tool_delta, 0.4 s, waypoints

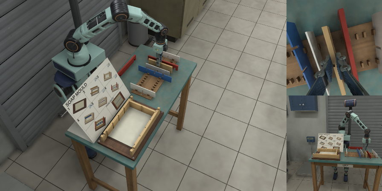R 100 1332 1455, -1 100 1, 48 0 88, 11. Base. Camera 1395, -1 76 65, 100 1 0

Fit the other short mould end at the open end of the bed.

R498487448500500500489 B500500500
